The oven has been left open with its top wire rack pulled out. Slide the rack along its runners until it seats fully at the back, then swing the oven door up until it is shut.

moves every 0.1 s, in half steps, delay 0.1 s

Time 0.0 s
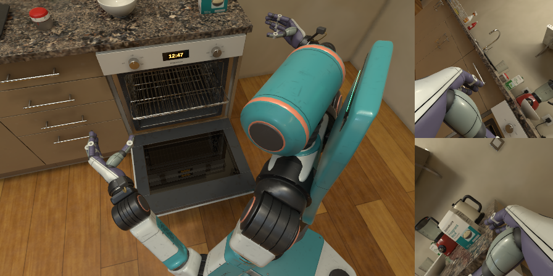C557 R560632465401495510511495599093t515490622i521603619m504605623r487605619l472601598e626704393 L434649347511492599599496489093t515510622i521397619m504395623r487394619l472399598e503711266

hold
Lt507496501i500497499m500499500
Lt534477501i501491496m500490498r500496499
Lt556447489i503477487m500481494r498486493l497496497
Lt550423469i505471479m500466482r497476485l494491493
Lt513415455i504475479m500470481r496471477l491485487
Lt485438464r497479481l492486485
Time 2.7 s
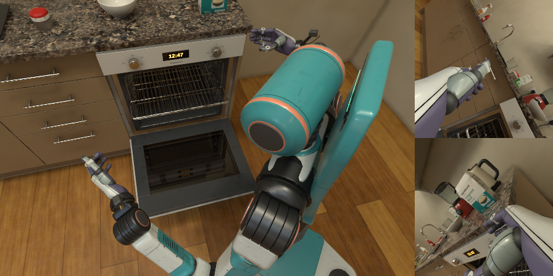C557 R547640449404504473473499596078t515501622i521597621m504593623r488594620l472596601e630701394 L433663340510486599597481488000t565405580i523412609m505407616r486413611l467423596e513713260

R419550469510482482500t500503500m500495500r500496500 L499542479504500486500
R419552473515486482500t500503500m500495500r500496500l500496502 L499542479504500486500
R420556478517490481500t500503500m500495500r500496500l500496502 L499544479502500487500
R421560484518496480500i500497501m500495500r500496500l501496501 L500544481502500487500
R425560487523500480500t500502500i500493502m500495500r500496500l501496501 L500544481502500487500
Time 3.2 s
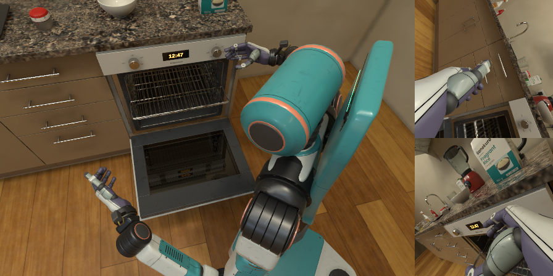C557 R523656440413527459456495590068t515507622i521596621m504584623r488587620l472589604e627699403 L432676334508483598594468487000t565405580i523412609m505407616r486413611l467423596e522713255

R428562489526502480500t500502500i500490502m500495500r500496500e465510523 L499542479504502486500
R432562491527504482500t500503500i500489501m500495500r500496500l500501500 L500544481504502486500
R436562494527506482500t500503500i500494500m500495500r500496500l500501500 L500544481502500487500
R443562494528508481500t500503500i500496500m500495500r500495500l500499500 L503544482502500487500
R450562495528510481500t500503500i500495500m500495500r500495500l500497501 L503544482502500487500e520502502
